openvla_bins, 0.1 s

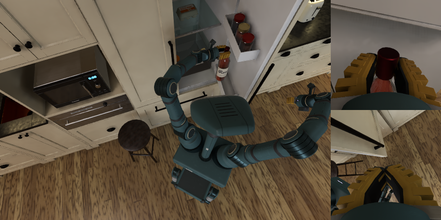R 745 -53 1065, -16 -5 99, 98 9 16, 0. L 380 -366 1118, 97 -21 9, 23 85 -47, 27. Camera 2247, -11 -46 -88

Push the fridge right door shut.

126 126 133 139 122 122 1 112 133 129 128 127 126 15
